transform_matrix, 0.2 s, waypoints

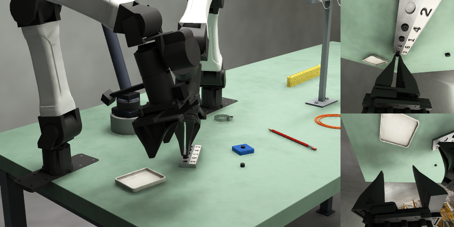R 309 -240 951, 26 13 -96, -31 95 4, 75. L 270 -100 884, 23 -44 -87, 89 46 0, 9. Camera 1009 -1049 1369, -60 73 -31, 77 63 -1
right matrix: -0.914 -0.310 0.262 0.309 -0.285 0.950 0.129 -0.240 -0.289 0.044 -0.956 0.951; gripper: 0.075
left matrix: -0.395 0.890 0.229 0.270 0.774 0.456 -0.438 -0.100 -0.494 0.004 -0.869 0.884; gripper: 0.009

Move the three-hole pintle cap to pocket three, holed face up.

right matrix: -0.914 -0.310 0.262 0.309 -0.286 0.950 0.130 -0.240 -0.289 0.044 -0.956 0.951
left matrix: -0.398 0.890 0.223 0.269 0.780 0.456 -0.428 -0.099 -0.483 0.004 -0.876 0.878; gripper: 0.004
